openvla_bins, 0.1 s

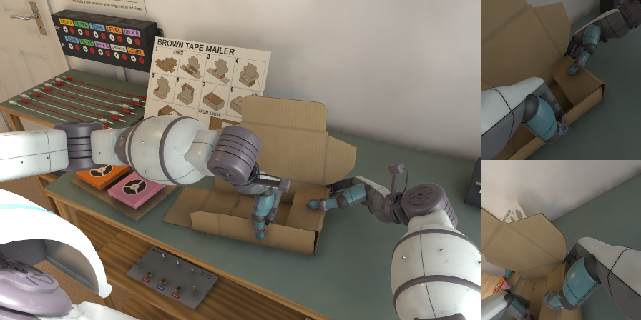R 184 96 952, -91 24 33, 25 -30 92, 45, tips 34 14 153, 22 106 154, 9 54 91. L 53 153 909, -2 91 42, -43 37 -82, 0, tips 21 -40 152, 26 -58 151, 6 -57 150. Base. Camera 710, -6 -80 -59

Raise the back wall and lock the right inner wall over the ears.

128 128 128 128 128 127 95 128 128 128 128 128 128 128 128 128 128 128 128 128 128 128 0 128 128 128 128 128 128 128 128 128 128 128 128
